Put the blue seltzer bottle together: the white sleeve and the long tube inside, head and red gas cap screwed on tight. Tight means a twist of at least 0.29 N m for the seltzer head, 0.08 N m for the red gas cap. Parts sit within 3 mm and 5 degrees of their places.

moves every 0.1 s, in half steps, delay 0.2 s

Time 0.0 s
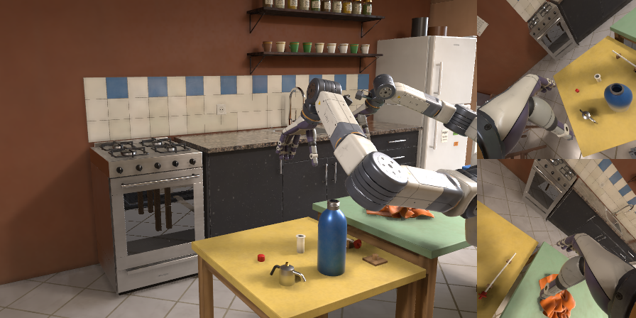C512 R612563651500600500449500586096t515488623i521606624m504606625r487607622l472604602e702545634 L545563553500600500551500414096t515512623i521394624m504394625r487393622l472396602e570557463

hold
R500496500 L500496500
R500488500e500488500 L500488500e500488500
R500476500e500476500 L500476500e500478500
R500464500e500464500 L500464500e500464500
R500454500e498456499 L500454500e503452500
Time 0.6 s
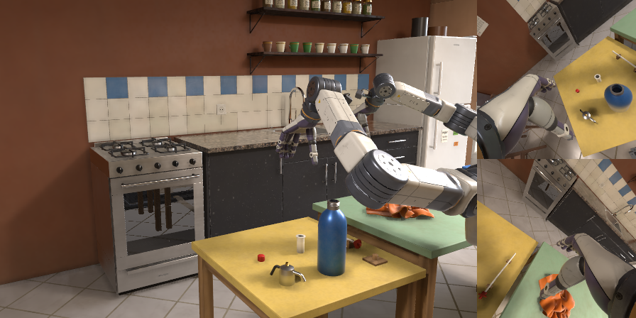C512 R612560651500600500449500586096t515488623i521606624m504606625r487607622l472604602e702543634 L545560553500600500551500414096t515512623i521394624m504394625r487393622l472396602e570554463

R500446500e498450496 L500446500e503444500
R500450500e498452499 L500450500e503450500
R500452500e500454500 L500452500e501452498
R500454500e500454500 L500454500e500454500
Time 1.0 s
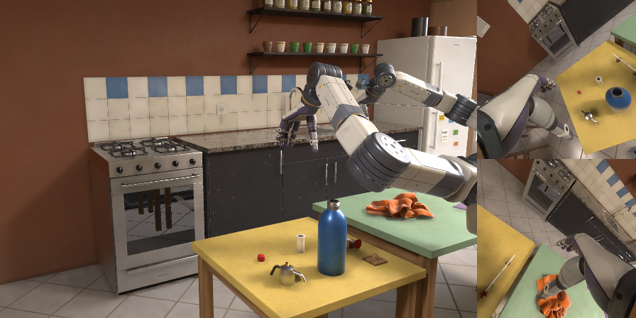C512 R612550651500600500449500586096t515488623i521606624m504606625r487607622l472604602e702533634 L545550553500600500551500414096t515512623i521394624m504394625r487393622l472396602e571544463

R500454500e500456500 L500454500e500456500
R500458500e500458500 L500458500e500460500
R500460500e502458501 L500460500e500460500
R500460500e502458501 L500460500e500458500
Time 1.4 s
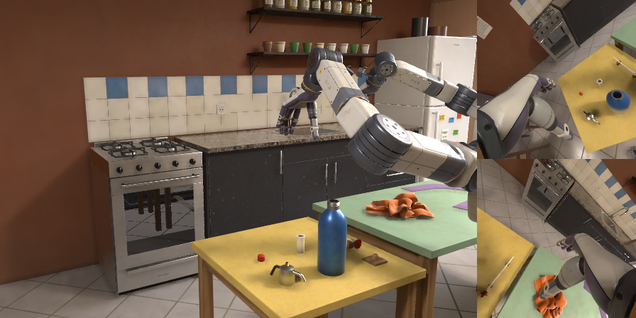C512 R612541651500600500449500586096t515488623i521606624m504606625r487607622l472604602e702524633 L545541553500600500551500414096t515512623i521394624m504394625r487393622l472396602e571535463

R500456500e500456500 L500454500e500454500
R500454500e500456500 L500454500e500454500
R500456500e500456500 L500456500e500456500
R500458500e500456500 L500458500e500458500
